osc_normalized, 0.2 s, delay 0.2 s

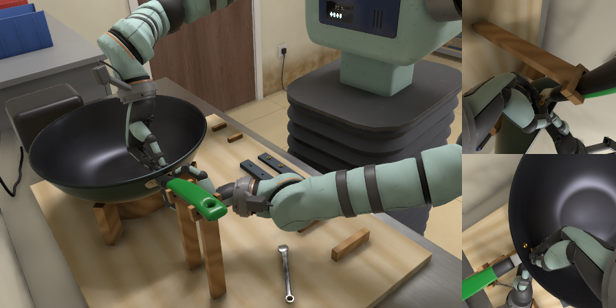R 577 -19 1017, 1 88 -47, 26 -45 -85, 0, tips 11 38 103, 18 41 105, 3 40 104. L 576 -2 1005, 34 -71 61, -51 40 76, 6, tips 15 -25 91, 15 -51 91, 5 -37 56. Base. Camera 831 485 1397, -52 -65 -56, -75 66 -7

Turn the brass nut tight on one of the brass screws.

[0.000, 0.000, 0.000, 0.000, 0.000, 0.000, 1.00, 0.000, 0.000, 0.000, 0.000, 0.000, 0.000, 0.000, 0.000, 0.000, 0.001, 0.004, -0.006, -0.002, 0.161, -0.036, 0.84, 0.000, 0.000, 0.000, 0.000, 0.000, 0.000, 0.000, 0.001, 0.007, 0.000, 0.000, 0.000]
